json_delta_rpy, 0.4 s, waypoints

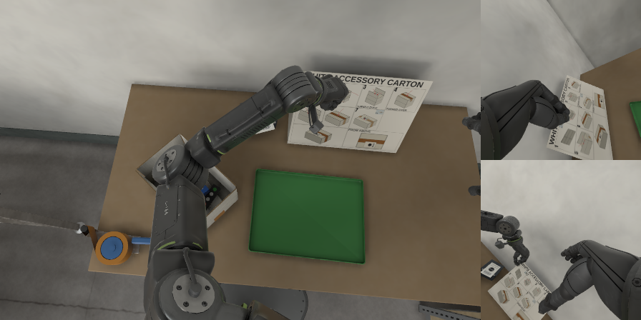R 453 -47 680, 33 24 -91, 74 54 41, 81, tips 13 -10 103, 18 89 104, 3 89 105, -10 90 102, -23 88 86. L 599 152 424, 17 -11 -98, -82 54 -20, 0, tips 12 -33 104, 18 -40 105, 3 -41 105, -10 -42 102, -23 -44 92. Base. Camera 176 175 1066, 28 16 -95, 48 -88 0

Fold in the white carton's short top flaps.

{"right": {"position": {"x": -0.4, "y": 1.3, "z": 0.2}, "rotation": {"roll": -0.1, "pitch": 0.0, "yaw": 0.0}, "thumb": {"thumb_x": -0.1, "thumb_y": -0.3, "thumb_z": 0.5}, "index": {"index_x": -0.2, "index_y": -0.2, "index_z": 0.2}, "middle": {"middle_x": 0.0, "middle_y": 0.1, "middle_z": 0.0}, "ring": {"ring_x": 0.1, "ring_y": -0.8, "ring_z": -0.4}, "little": {"little_x": 0.0, "little_y": -0.1, "little_z": 0.3}}, "left": {"position": {"x": -0.2, "y": 0.8, "z": 0.1}, "rotation": {"roll": -0.1, "pitch": 0.0, "yaw": 0.0}, "thumb": {"thumb_x": 0.7, "thumb_y": -4.8, "thumb_z": -1.7}, "index": {"index_x": -0.1, "index_y": 0.6, "index_z": -0.5}, "middle": {"middle_x": 0.0, "middle_y": 0.5, "middle_z": -0.2}, "ring": {"ring_x": 0.0, "ring_y": -0.4, "ring_z": -0.3}, "little": {"little_x": 0.1, "little_y": 0.0, "little_z": 0.0}}, "base": {"forward": -17.4, "left": 44.0, "turn_left": 13.5}}
